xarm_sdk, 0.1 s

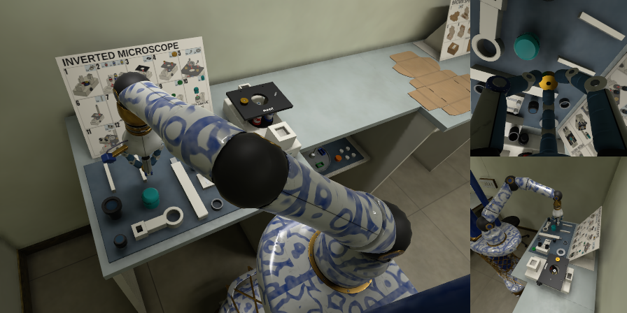R 476 346 119, 1 1 -100, 100 -10 1, 20, tips 0 -18 146, 16 8 146, -16 9 145. Base. Camera 11 409 754, 50 -37 -78, -44 -89 14
arm.set_servo_cartesian([475.8, 345.6, 119.2, 179.6, -0.7, 84.3])
arm.set_gripper_position(120)
arm.move_thumb(0.0, -18.1, 145.7)
arm.move_index(15.9, 8.4, 145.8)
arm.move_middle(-15.7, 9.0, 145.5)
base.move(0.0, 0.0, 0.0)

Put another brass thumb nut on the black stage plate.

arm.set_servo_cartesian([477.2, 285.7, 132.9, 179.6, -0.2, 99.8])
arm.set_gripper_position(31)
arm.move_thumb(0.0, -5.0, 138.8)
arm.move_index(-1.1, -1.6, 135.8)
arm.move_middle(0.3, 0.0, 136.5)
